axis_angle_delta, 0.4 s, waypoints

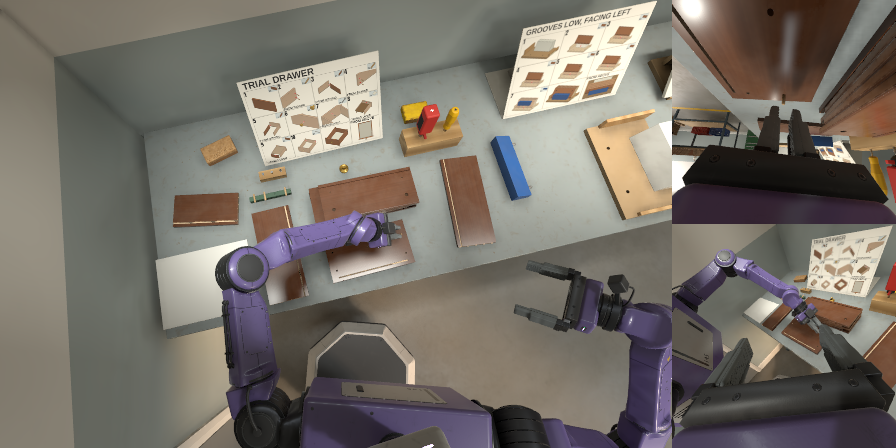R 358 -270 1232, 29 88 -39, 90 -38 -20, 94. L 536 -42 892, 16 -61 -78, 98 18 6, 16. Base. Camera 274 109 2008, 24 3 -97, 7 -100 -1

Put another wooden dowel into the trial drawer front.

right position: 0.0 0.2 0.0; rotation: -0.98 0.11 -0.16 0.1
left position: 1.1 11.7 3.4; rotation: 0.39 -0.55 -0.74 36.8
base: 0.0 0.0 0.0
